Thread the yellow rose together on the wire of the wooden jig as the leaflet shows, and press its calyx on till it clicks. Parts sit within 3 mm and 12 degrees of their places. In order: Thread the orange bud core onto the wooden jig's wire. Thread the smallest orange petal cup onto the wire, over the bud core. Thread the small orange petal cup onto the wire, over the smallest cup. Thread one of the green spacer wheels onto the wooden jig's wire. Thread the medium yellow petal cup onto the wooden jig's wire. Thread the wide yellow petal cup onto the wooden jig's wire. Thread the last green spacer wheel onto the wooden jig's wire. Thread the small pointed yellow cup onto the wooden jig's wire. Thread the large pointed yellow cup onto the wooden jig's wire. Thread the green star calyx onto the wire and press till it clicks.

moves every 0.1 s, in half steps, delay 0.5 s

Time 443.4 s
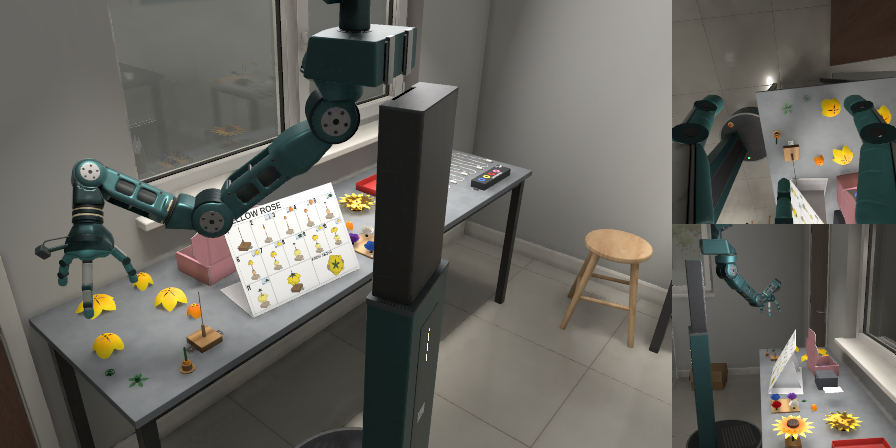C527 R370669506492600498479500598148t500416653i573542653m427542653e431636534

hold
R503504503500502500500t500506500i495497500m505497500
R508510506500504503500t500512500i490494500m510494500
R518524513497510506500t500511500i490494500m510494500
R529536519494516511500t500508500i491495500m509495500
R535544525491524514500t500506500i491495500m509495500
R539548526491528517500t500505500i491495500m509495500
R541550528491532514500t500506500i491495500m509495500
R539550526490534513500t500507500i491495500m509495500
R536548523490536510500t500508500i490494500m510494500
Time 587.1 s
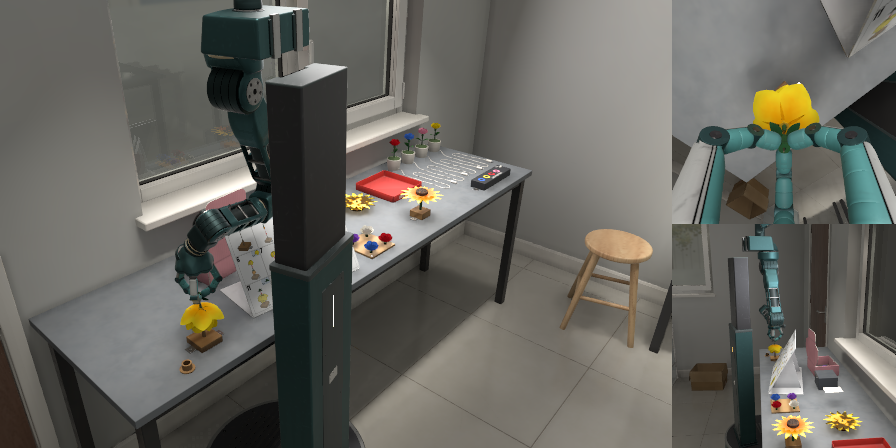C527 R411710558500600500590500456008t500487635i512507635m490506636e459656607

R501518499
R501522499
R500526500
R500528500t500513491i482489485
R501528499
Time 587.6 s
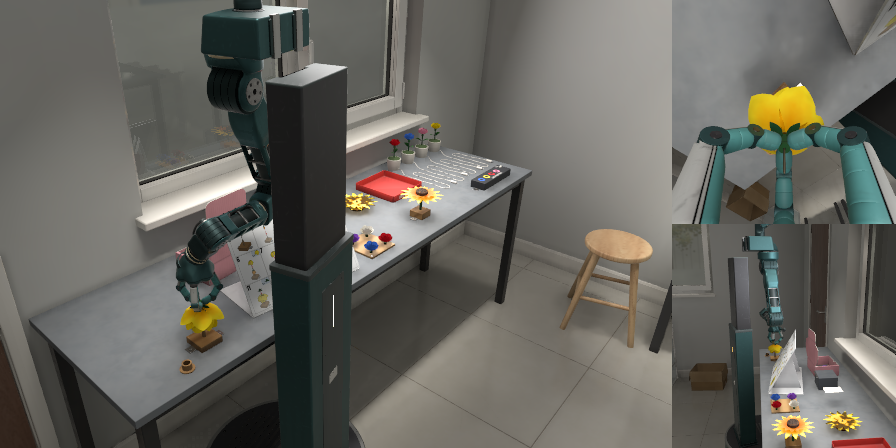C527 R411717558501600500589499455008t500488635i512507635m490506636e460656607

hold
hold
R500518500
R500510500
R500502500
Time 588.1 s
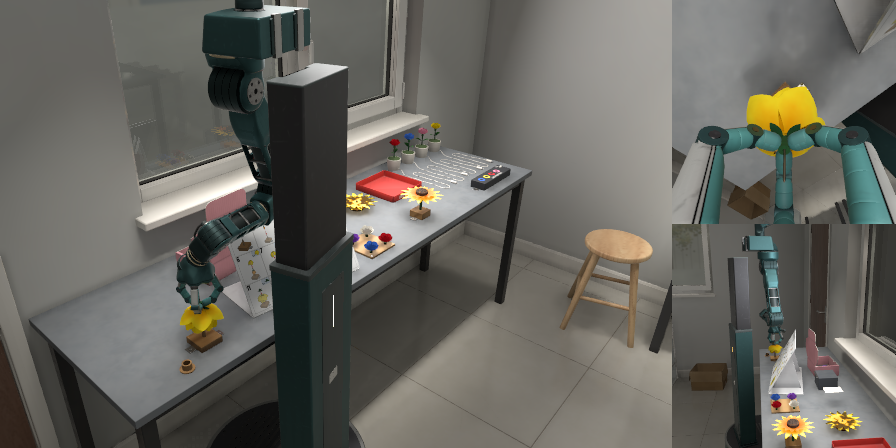C527 R411718558499600499589500455009t500487634i512507633m490506634e460656607

R500496500
R500492500
R500488500
R501490499
hold
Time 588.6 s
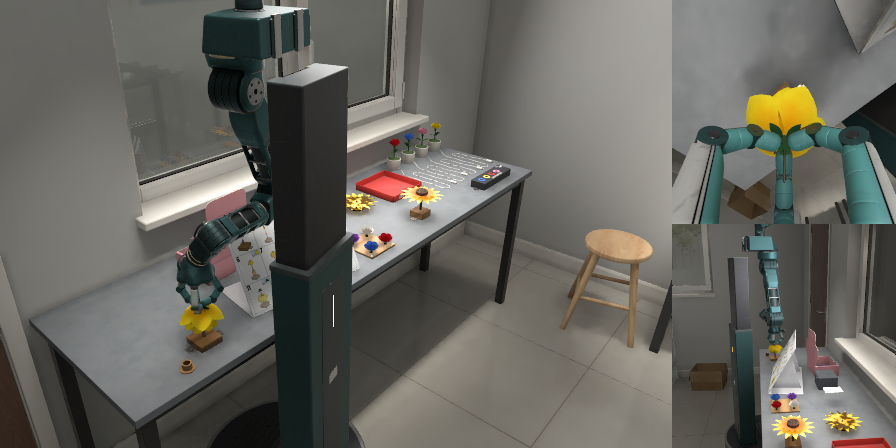C527 R411718558499600499589500455009t500487633i512507633m490506634e460656607

hold
R500502500
R500504500
R500508500
R500508500t500510493i485492489m515491488
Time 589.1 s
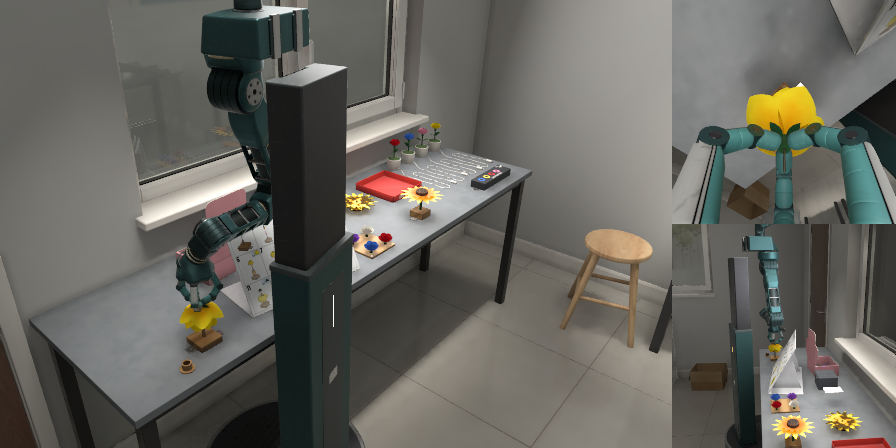C527 R411716558500600499589500455008t500487635i512507635m490506635e460656607

Rt500504498i494497497m506497497
Rt500499500i501500500m499500500
Rt500498500
Rt500498500i502501500m498501500
Rt500498500i502501500m498501500
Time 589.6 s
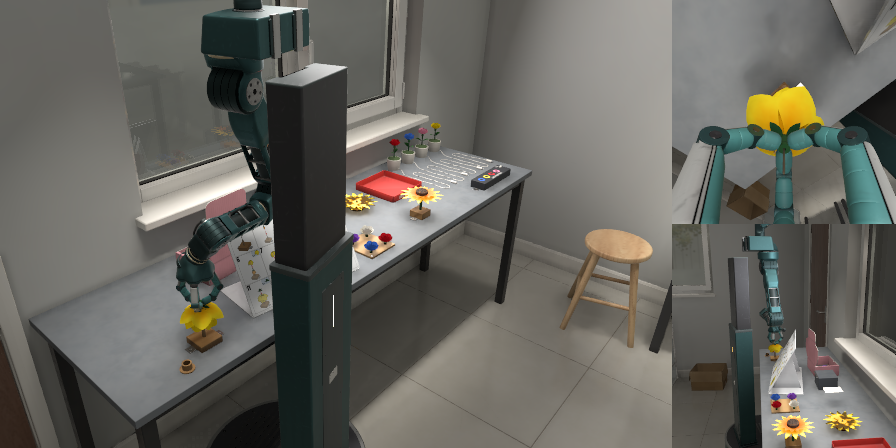C527 R411717558500600499589500455008t500487635i512507635m490506635e460656607

Rt500494500i505503500m494504500
Rt500491500i507504500m491505500
Rt500493501i506503501
hold
hold
hold
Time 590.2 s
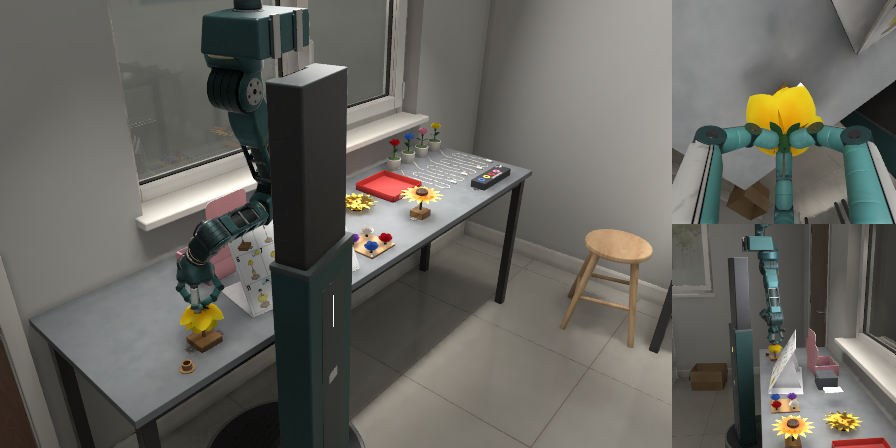C527 R411717558500600499589500455014t500484635i514508635m488507636e460656607

R499498499
R499490499
R500476500
R500452500
R500432500
R497426500500502506500
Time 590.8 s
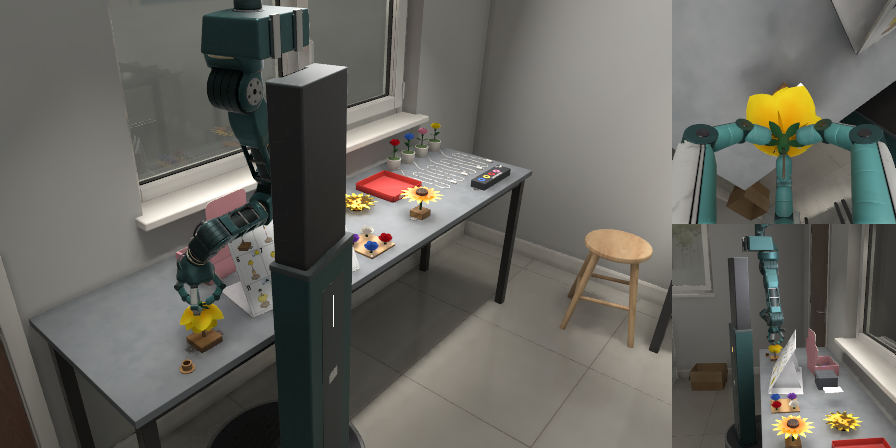C527 R411717558500600499589500455031t500476636i520512636m479512636e460656607

R491430503498506513500t500498500i503501500m498501500
R481442506495512521500t500492500i507504500m493504500
R473452509493516528500t500489506i512507508m488507508
R466470510492516532500t500489508
R461482511490516534500
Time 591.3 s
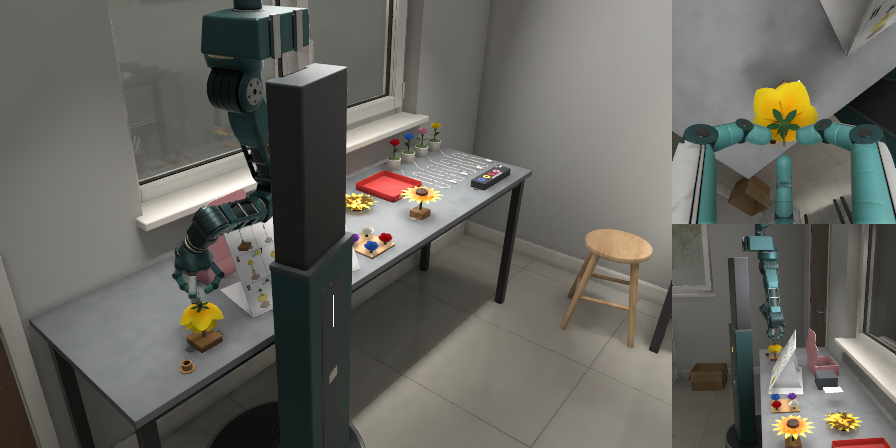C527 R411706558500600499589500455031t500476636i520512636m479512636e459656607

R460492513489516535500m498501502
R460494513488516536500
R460494513486516535500
R460492510485514533500
R457490510485514533500
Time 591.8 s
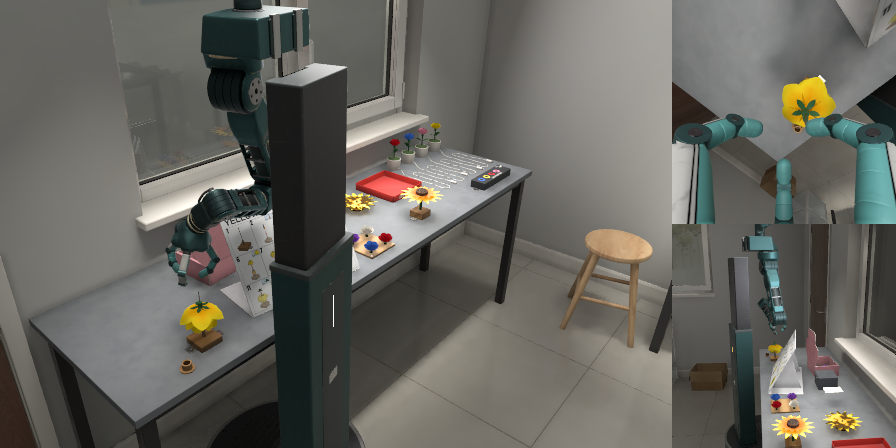C527 R404694559477597495582516445057t500463643i532518644m468518643e457655611

R453488511485514533500
R449482510486512529500
R449480510489508524500
R459482509492506515500
R472488505497502508500
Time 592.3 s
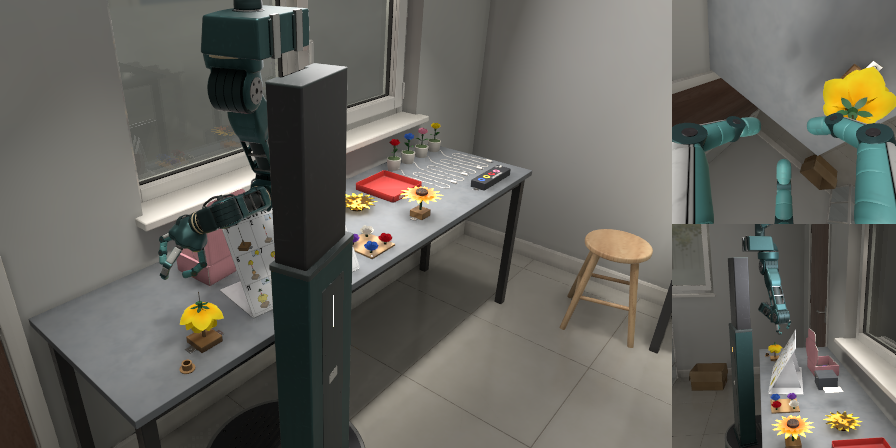C527 R393692562448585489566531432059t500462644i533519644m467519644e458652617

R484492501
R493498501
R497500503
hold
hold
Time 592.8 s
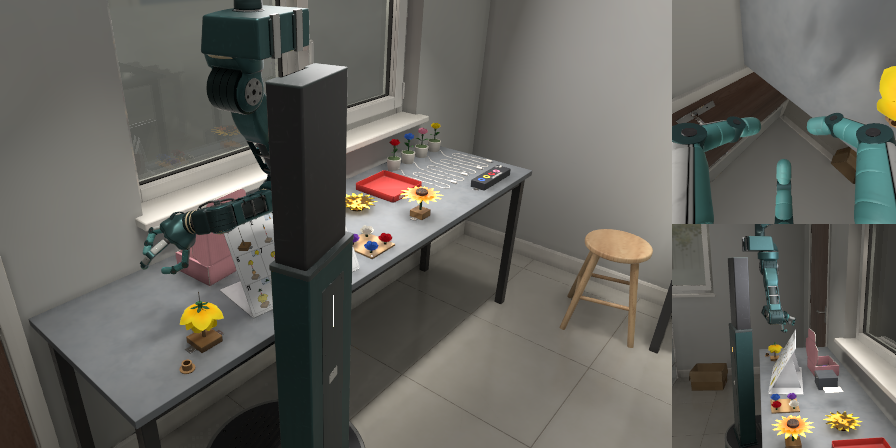C527 R381687564431571486553536423060t500462644i533519644m467519644e466651614

hold
hold
hold
hold
hold
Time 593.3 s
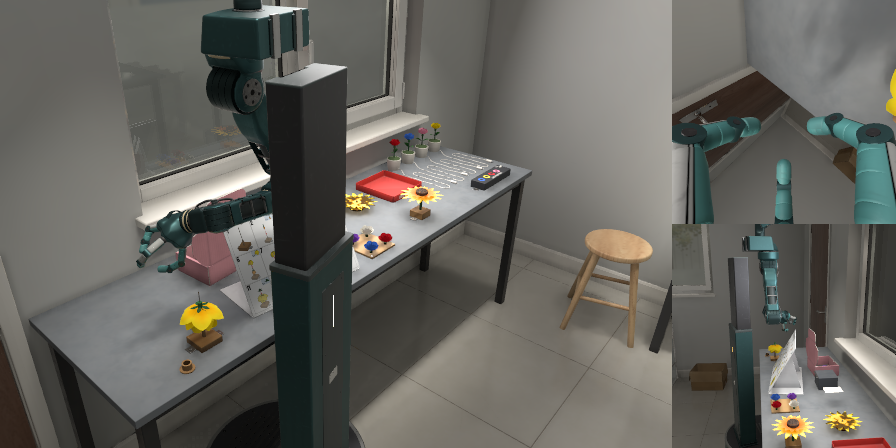C527 R379686565431571486553537424060t500462644i533519644m467519644e469652611

hold
hold
hold
hold
hold
